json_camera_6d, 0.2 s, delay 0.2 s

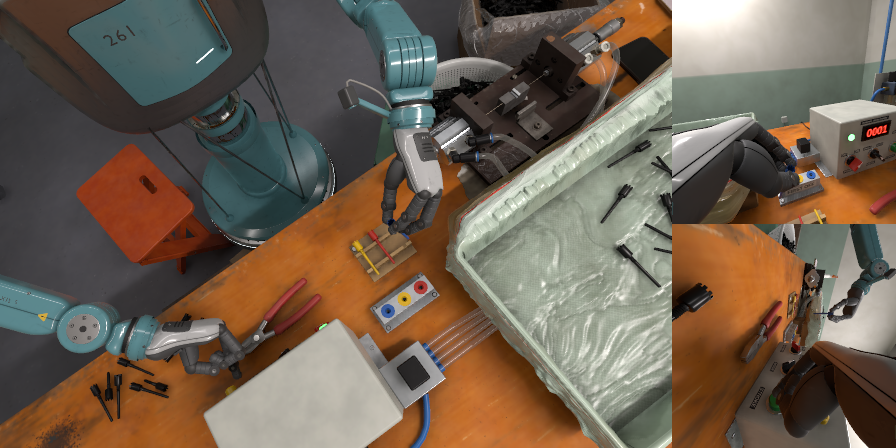R -163 240 653, 55 80 25, 82 -57 3, 0, tips 21 44 80, 18 48 125, 6 44 74. L 87 -3 604, -29 76 59, -55 -63 55, 6, tips 15 -34 124, 21 -54 126, 4 -56 125. Camera 1448, -16 -34 -93
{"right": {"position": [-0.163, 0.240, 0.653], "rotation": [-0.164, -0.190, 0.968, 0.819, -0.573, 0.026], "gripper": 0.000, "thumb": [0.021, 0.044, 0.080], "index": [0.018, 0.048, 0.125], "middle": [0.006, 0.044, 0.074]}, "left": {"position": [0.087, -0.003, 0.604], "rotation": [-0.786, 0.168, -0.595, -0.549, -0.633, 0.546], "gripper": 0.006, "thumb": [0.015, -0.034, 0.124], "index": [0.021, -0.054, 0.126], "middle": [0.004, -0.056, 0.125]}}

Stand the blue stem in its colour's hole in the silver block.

{"right": {"position": [-0.163, 0.240, 0.653], "rotation": [-0.163, -0.190, 0.968, 0.819, -0.573, 0.026], "gripper": 0.000, "thumb": [0.021, 0.044, 0.080], "index": [0.017, 0.048, 0.124], "middle": [0.006, 0.044, 0.074]}, "left": {"position": [0.065, 0.089, 0.601], "rotation": [-0.527, 0.222, -0.820, -0.781, -0.506, 0.365], "gripper": 0.000, "thumb": [0.016, -0.049, 0.120], "index": [0.020, -0.044, 0.122], "middle": [0.004, -0.051, 0.123]}}
